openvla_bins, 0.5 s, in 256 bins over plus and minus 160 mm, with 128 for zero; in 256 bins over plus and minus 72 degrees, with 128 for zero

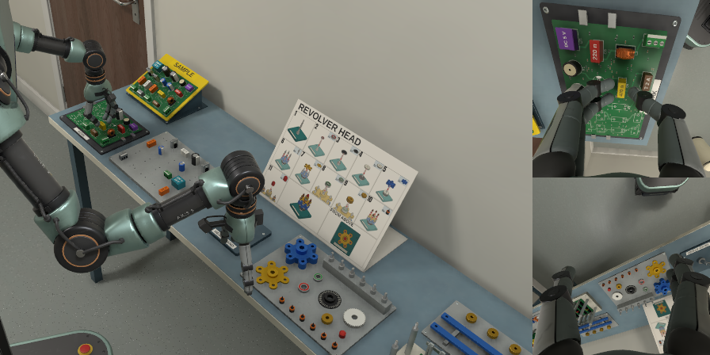R -58 175 1354, -6 77 64, -30 -62 72, 126, tips 0 -75 146, 12 74 147, -12 74 147. L -524 -184 2064, -5 76 65, -71 44 -56, 19, tips 0 18 146, 12 -17 147, -12 -18 147. Base. Camera 1245, 6 -77 -64

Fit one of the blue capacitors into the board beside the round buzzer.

128 128 128 128 128 128 255 128 128 128 128 128 128 128 128 128 192 149 89 129 129 128 46 128 130 128 128 126 128 128 127 128 128 128 128
